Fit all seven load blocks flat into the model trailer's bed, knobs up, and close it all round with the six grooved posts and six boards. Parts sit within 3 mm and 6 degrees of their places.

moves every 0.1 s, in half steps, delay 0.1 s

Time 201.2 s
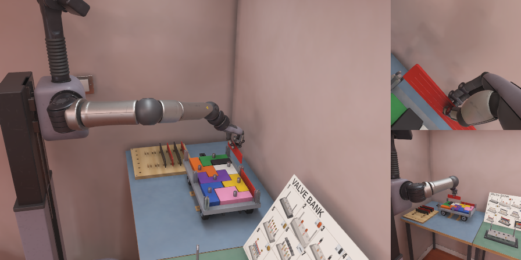C525 R540676591509600501597491521000t513533604i520545606m506545606r492536547e462615533

R499506501
R497510500
R497510500
R497512500
R499512501e500516497
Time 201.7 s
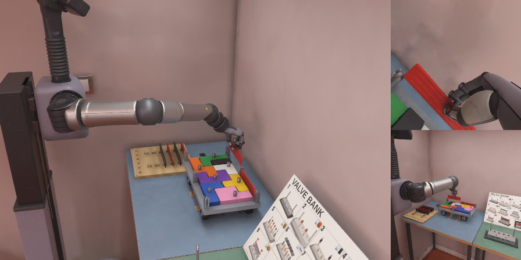C525 R540678591510600501597490520000t513533604i520545606m506545606r492536547e462615534

R497510503e500510500
Re500506500
hold
hold
R496506502499500499500
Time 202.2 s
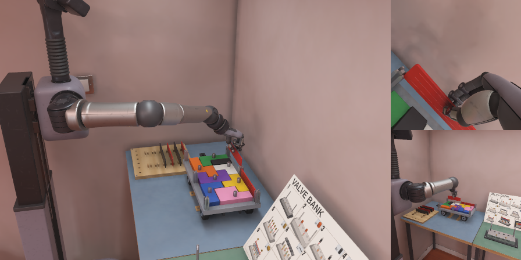C525 R540680591510600501597490520000t513533604i520545606m506545606r492536547e462617534

R496518502
R497530503
R499534501
R499534501
R497530500
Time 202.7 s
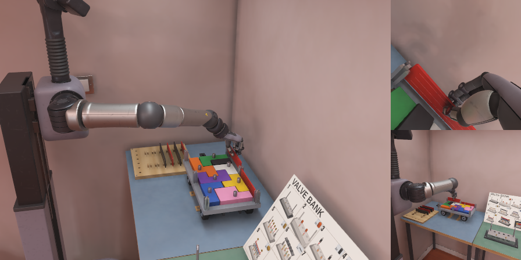C525 R540686591510599500597490520000t513533604i520545606m506545606r492536547e463619535

R497524500
R497516500
R499510501
R499506501
hold
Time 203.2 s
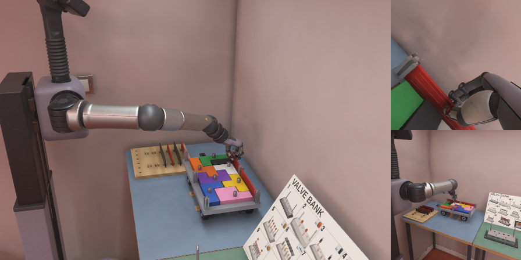C525 R540690591510599500597490520000t513533604i520545606m506545606r492536547e463622536

hold
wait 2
R497502500
hold
hold
Rt501508498i499495498m499495498
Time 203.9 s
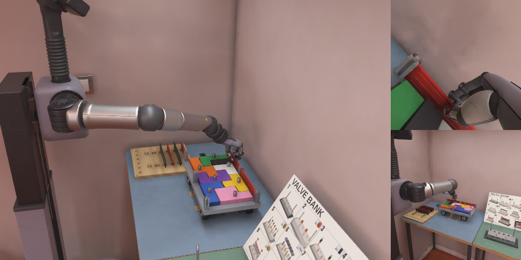C525 R540690591510599500597490520000t513533604i520545606m506545606r492536547e463622536

R500500500t500503499i500498499m500498499
Rt500499500i500501500m500501500
R500498500t500498500i500502500m500502500
R499488501t500497500i500503500m500504500
R496472502t500496500i500505500m500505500
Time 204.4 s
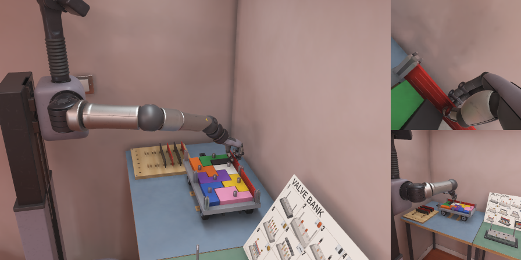C525 R541690591510599500597490520003t513531604i520546606m505547606r492536547e463621536

R490454507t500492500i500508500m500508500r500499504e497480486
R479444514t500495500r500498505
R455454534499500501500r500498505
R428474554500500503500r500499504
R408494570499500504500r500500503
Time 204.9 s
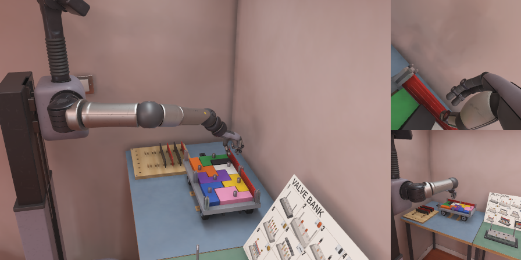C525 R536681594510599500597490520018t513524604i520554606m505555606r492534552e462616534

R400506576499500504500e501490517
R397514579500500506500
R397520579r500500501
R397524579500498506500
R397526576
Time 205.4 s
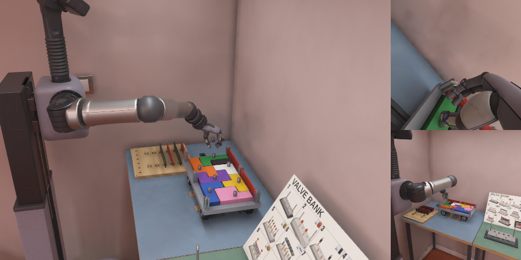C525 R513684612507600500598494520018t513524604i520555606m505555606r492534555e463614540

R397528576500498506500e502516554
R398532575
R400534576500500506500
R400536576
R400538576500500506500
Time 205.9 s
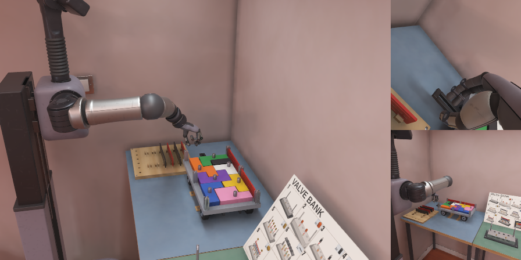C525 R491691628503600500598497521018t513524604i520555606m505555606r492534555e462618553

R402540573
R412540566e484536567
R424538555500498503500
R446532540
R466524525
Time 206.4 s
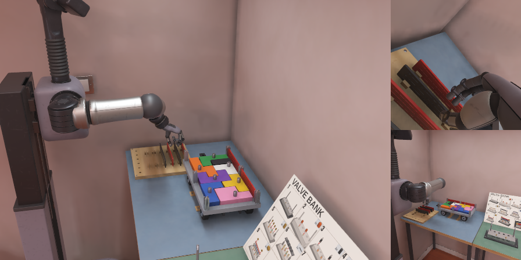C525 R475699641501600500598499521018t513524604i520555606m505555606r492534555e459625567

R482516511
hold
hold
hold
R500510500
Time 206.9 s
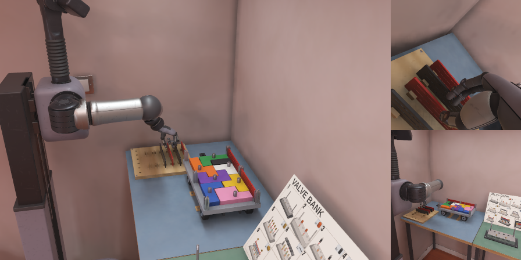C525 R471702643500600500598500522018t513524604i520555606m505555606r492534555e458626569

R500522500t500503500i500497500m500497500
R500530500t500504499i499497499m500497499
R499528501t500502500i499498500
R499520501t500503499i499498499m500498499
R499512501t500500501i501500500m500499500
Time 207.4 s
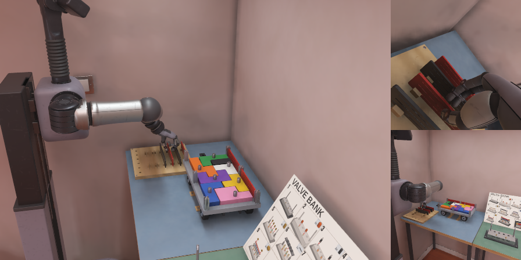C525 R472707643500600500598500521011t513528604i519551605m505552605r492534555e458629570

Rt500502500i500499500m500499500
Rt501506498i500497499m500497499r500500498
R499500499t500499500i500501500m500501500r499500500
Rt500503501i500497501m500496501r500500501
Rt499501501i500498501r500500501
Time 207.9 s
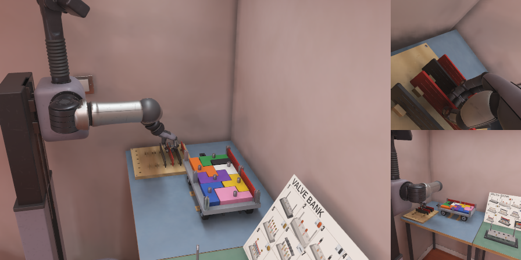C525 R472708643500600500598500522009t513529604i520551605m505550605r491534555e458629571

Rt500504500i500495500m500495500
Rt500505500i500494500m500494500
Ri500494500m500495500
Rt500502499i500499499m500499499
Rt501507497i499498498m499498498r500500499
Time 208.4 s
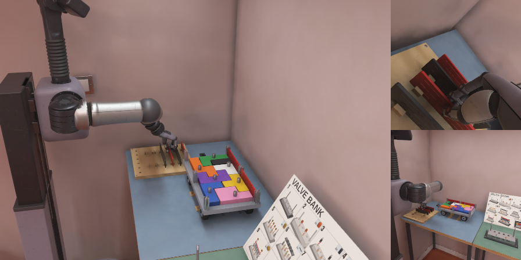C525 R472708643500600500598500522001t513531605i520545606m506545606r492534555e458629571

Rt501512495i499497498m499496497r500500497
R499492501i499496498
R499476501t501511496i499494498m500494497
R503454491r500500498e509476478
R507432471r500500498
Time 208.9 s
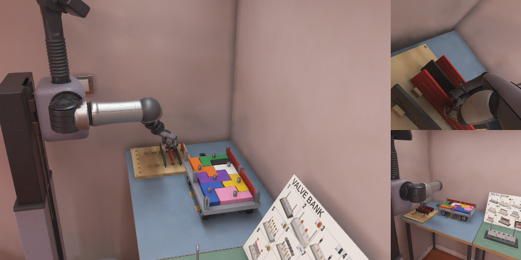C525 R472703642500600500598500522000t513533604i520545605m505546605r492534552e458627570

R516420444r500500498
R524418418499500499500
R531424398r500500498e520440393
R537432387497500497500e513446383
R538442380e504454375
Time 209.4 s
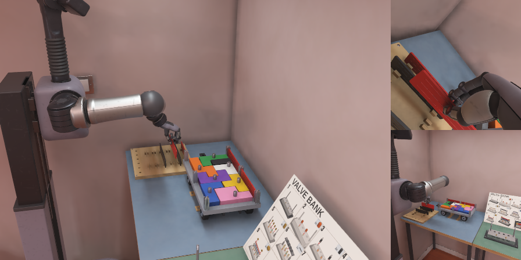C525 R477689626501600500598499522000t513533604i521545605m506546605r492534549e462615551

R538446377497500497500r500501498e492454376
R538452377e482462372
R538454377498500496500e473468374
R538458377e463476373
R538462374498500496500r500501499e453484374
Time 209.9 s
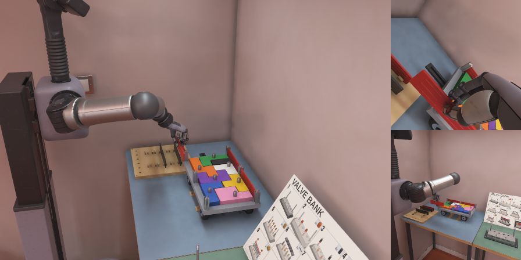C525 R487678596504600499597496522000t513533604i521545605m506546605r492535547e459607523

R538466374e443492379
R539468373497500497500e435500385
R540470374497500497500e428506390
R539474373e424516400
R539482373497502497500
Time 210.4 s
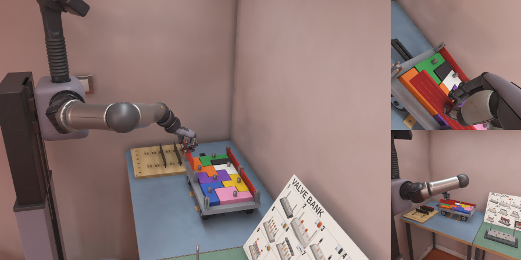C525 R495672571506600498597495522000t513533604i521545605m506546605r492536547e445607498

R540488371498502496500
R539498378
R535512388498500496500
R526524415
R518530446
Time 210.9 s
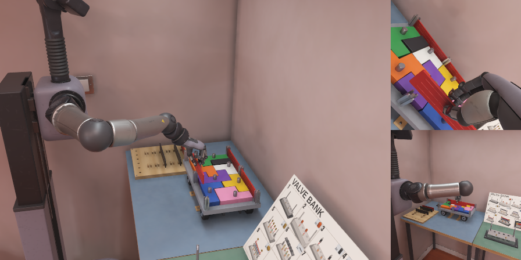C525 R503673544509600497597492522000t513533604i521545605m506546605r492536547e430614485

R508524474
R501514493
hold
R499500501
hold
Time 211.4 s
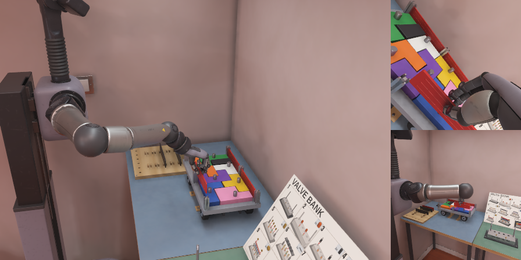C525 R504676542509600497597492522000t513533604i521545605m506546605r492536547e429615484

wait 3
R500498503
hold
R500498503
R500498503
hold
hold
R499500501
R499504501503500500500t502510497r500501500
R499510501506500500500
R500512500
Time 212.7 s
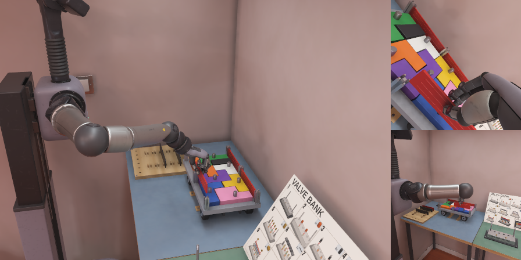C525 R504676542509600498597492522000t513533604i521545605m506545605r492536547e429615484

R500514500
R499512501500502500500
R497512503
R497508503
hold
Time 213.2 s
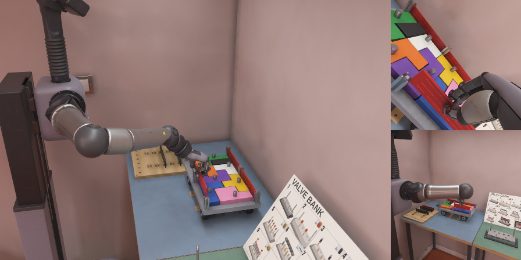C525 R504679542509600499597492521000t513533604i521545605m506545605r492537547e429616484

hold
hold
R499508501
R500518503499500501500
R500530503
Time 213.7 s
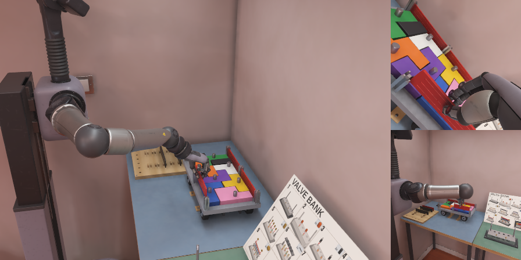C525 R504681542508600499598492521000t513533604i521545605m506545605r492537547e430616484

R500534503
R499534501
R499532501
R499524501
R499518501
